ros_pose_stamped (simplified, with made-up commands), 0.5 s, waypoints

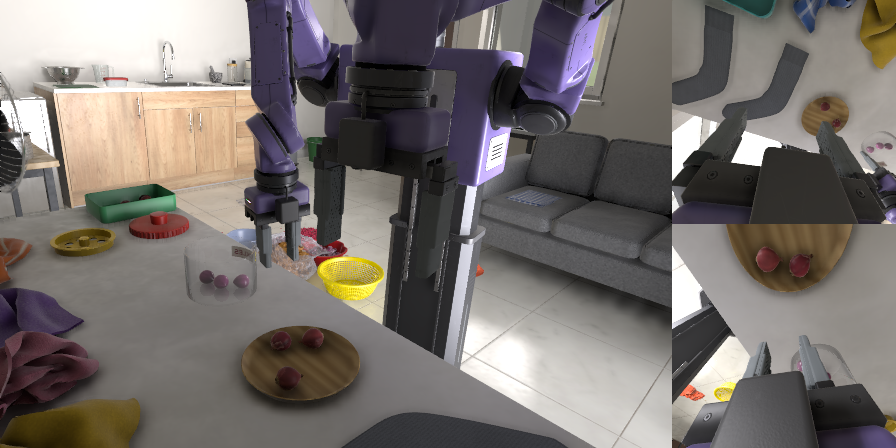R 430 -55 909, -8 -3 -100, 92 -38 -6, 39. L 625 240 1074, 0 0 -100, 0 -100 0, 94. Base. Camera 963 430 1234, -77 -54 -35, -58 81 5
right_pose: {position: {x: 0.4303, y: -0.0548, z: 0.9086}, orientation: {x: -0.831, y: -0.555, z: 0.039, w: 0.011}}
right_gripper: {position: 0.0395}
left_pose: {position: {x: 0.6252, y: 0.2401, z: 1.0738}, orientation: {x: -1.000, y: 0.000, z: 0.000, w: 0.000}}
left_gripper: {position: 0.0940}
base: {forward: 0.0000, left: 0.0000, turn_left: 0.000}

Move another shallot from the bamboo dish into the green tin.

right_pose: {position: {x: 0.4448, y: -0.0025, z: 0.8906}, orientation: {x: -0.569, y: -0.821, z: 0.044, w: 0.009}}
left_pose: {position: {x: 0.6251, y: 0.2401, z: 1.0739}, orientation: {x: -1.000, y: 0.000, z: 0.000, w: 0.000}}
